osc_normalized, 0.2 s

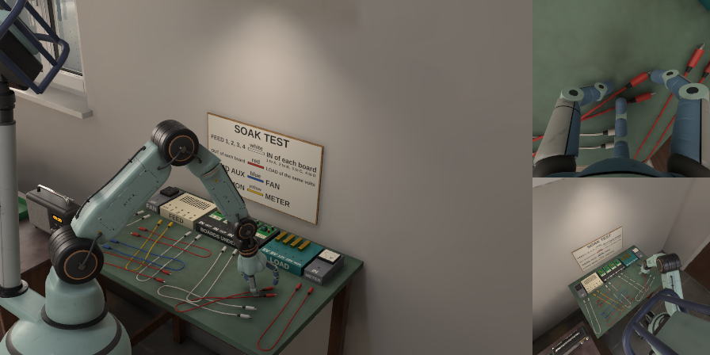R 448 -235 18, 19 -13 -97, -7 -99 12, 47, tips 0 -21 147, 47 27 147, -16 9 147. Base. Camera -730 -1057 1131, 74 51 -45, 58 -82 3

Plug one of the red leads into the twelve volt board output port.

[0.000, -0.001, 0.003, 0.005, -0.013, -0.015, 0.34, 0.000, -0.006, -0.002, 0.000, 0.000, 0.000, 0.000, 0.000, 0.000, 0.000, 0.000, 0.000]
